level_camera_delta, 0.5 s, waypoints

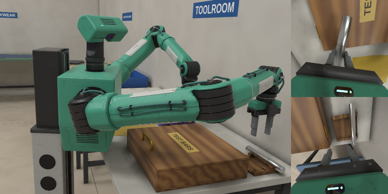R 441 359 971, 0 100 0, 95 0 33, 52. L 211 383 1258, 0 100 -1, -100 0 1, 28. Base. Camera 1378, 1 24 97, 100 -4 0

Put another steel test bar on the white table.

R558585568500500500500 L500497500500500500490 B500500500
